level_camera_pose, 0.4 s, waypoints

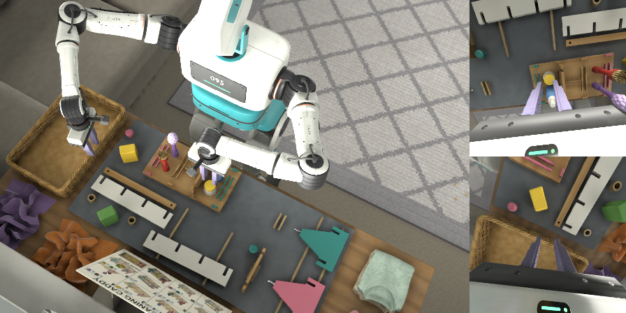R -450 1455 758, 0 100 0, -21 0 -98, 34. L -41 1437 637, -1 100 -1, -89 -1 46, 28. Base. Camera 1583, 3 89 45, 100 -3 0
R387864440500600500479500402034 L490859409499600499411499546028 B500500500

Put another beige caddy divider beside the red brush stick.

R387864439500600500479500402034 L507859377500600499412500547035
